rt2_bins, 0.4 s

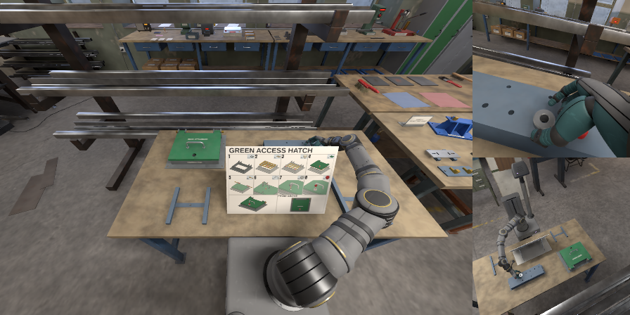R 620 -223 74, 10 56 -82, 98 -17 0, 30, tips 13 10 104, 13 68 106, 5 36 61. Base. Head 0 49. Camera 18 158 677, 66 0 -75, 0 -100 0

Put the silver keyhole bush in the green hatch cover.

0 128 128 129 107 129 145 162 128 128 128 128 128 128 128 128 128 128 128 128 128 128
